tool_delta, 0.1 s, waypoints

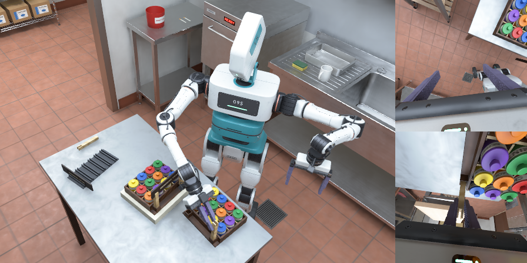R 114 1287 768, 46 71 -53, 76 0 66, 17. L 496 1157 890, 0 100 0, -94 0 34, 128. Base. Camera 1406, 3 69 72, 100 -4 0

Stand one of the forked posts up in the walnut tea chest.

R511499511499499501483 L500499500500500499500 B499500500
